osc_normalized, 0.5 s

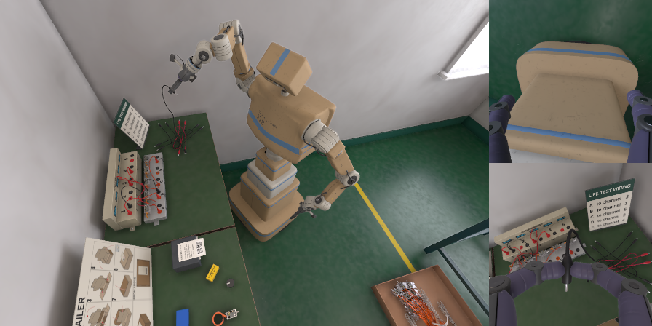R 460 -276 1280, 58 -39 -72, -70 -68 -20, 4, tips 0 -14 130, 0 7 131. L 26 315 501, -13 -23 -96, 99 7 -15, 126, tips 0 75 146, 0 -74 147. Base. Camera 752 591 1890, -39 -46 -80, -78 62 2

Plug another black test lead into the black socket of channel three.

[0.029, 0.002, 0.109, -0.071, -0.061, 0.019, 1.00, 0.000, 0.000, 0.000, 0.000, 0.000, 0.000, 0.000, 0.000, 0.000, 0.000, 0.000, 0.000, -1.00, 0.000, 0.000, 0.000, 0.000, 0.000, 0.000, 0.000, 0.000, 0.000]
